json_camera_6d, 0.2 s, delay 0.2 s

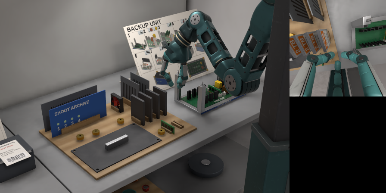R 117 -50 1557, 0 88 47, 100 1 -2, 21, tips 0 -19 153, 16 9 153, -16 9 152. Base. Camera 816, -1 -89 -46
{"arm": {"position": [0.117, -0.050, 1.557], "rotation": [0.020, -0.466, 0.884, 1.000, 0.009, -0.017], "gripper": 0.021, "thumb": [0.000, -0.019, 0.153], "index": [0.016, 0.009, 0.153], "middle": [-0.016, 0.009, 0.152]}, "base": [0.000, 0.000, 0.000]}

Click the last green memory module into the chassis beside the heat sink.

{"arm": {"position": [0.082, 0.010, 1.489], "rotation": [0.255, -0.448, 0.857, 0.967, 0.118, -0.226], "gripper": 0.021, "thumb": [0.000, -0.019, 0.153], "index": [0.016, 0.010, 0.153], "middle": [-0.016, 0.010, 0.152]}, "base": [0.000, 0.000, 0.000]}
